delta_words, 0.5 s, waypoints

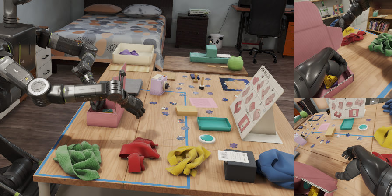R -49 653 1525, -19 66 73, 97 24 4, 61, tips 15 8 125, 21 85 126, 4 85 126, -13 86 122, -27 87 109. L -228 688 1594, -5 87 -50, -94 13 32, 0, tips 15 -41 123, 22 -51 126, 4 -49 125, -13 -51 122, -28 -53 109. Base. Camera 1523, 2 37 93, 100 -4 0

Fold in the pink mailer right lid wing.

R left 19 up 2 near 1 cw 1 close 1t500500500m501500500l500500500 L left 1 down 18 away 1 tipaway 0 open 1t501499500i499503499m500500500r500500500l500499500 B500500500
